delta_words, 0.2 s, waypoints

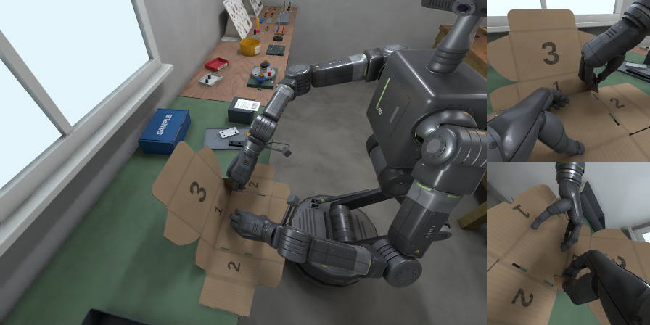R -21 632 464, -29 95 15, -36 4 -93, 0, tips 15 41 122, 23 52 124, 8 52 122, -10 43 56, -22 41 51. L 23 668 358, 0 81 58, 97 14 -20, 84, tips 14 3 124, 21 -96 126, 4 -96 125, -12 -97 121, -28 -97 106. Base. Camera 1489, 0 74 67, 100 0 0

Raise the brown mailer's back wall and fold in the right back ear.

R right 5 down 9 near 6 tipaway 1 cw 5 tipleft 1t504530484i497483490m497487494r500500500l500500500 L left 2 down 8 near 1 tipright 1 close 15t492483500i500500501m500500500r496500501l500500500 B500500500
